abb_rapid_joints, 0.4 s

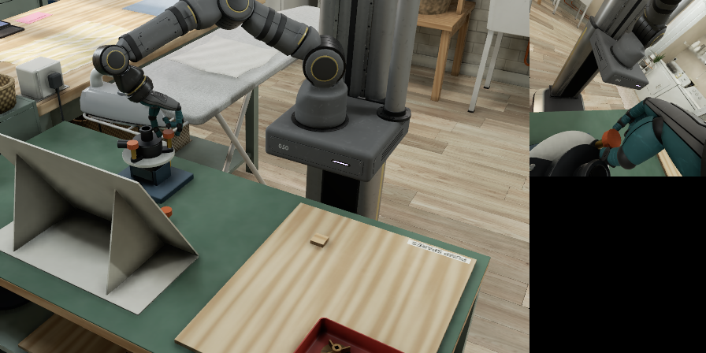R joints 63 53 45 66 -17 106 -148, 386 -238 135, -1 0 -100, -61 79 1, 17, tips 12 19 104, 13 60 106, 6 36 62. Torso joints 575. Base. Camera 1377 570 811, -74 -41 -53, -49 87 1
MoveAbsJ [62.8,53.3,44.6,66.3,-16.7,105.8,-148.4], vmax, fine, tool0;
g_MoveTo 17.0;
Set_thumb [12.4,18.6,104.5];
Set_index [12.8,60.0,105.6];
Set_middle [5.5,36.4,62.3];
Set_torso [575.4];
Set_base [0.0,0.0,0.0];

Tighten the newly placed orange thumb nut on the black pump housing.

MoveAbsJ [63.2,52.7,44.7,67.0,-16.4,105.1,-148.0], vmax, fine, tool0;
g_MoveTo 0.0;
Set_thumb [12.6,23.4,103.6];
Set_index [12.9,51.7,105.7];
Set_middle [5.5,37.0,62.0];
Set_base [0.0,-0.2,0.0];
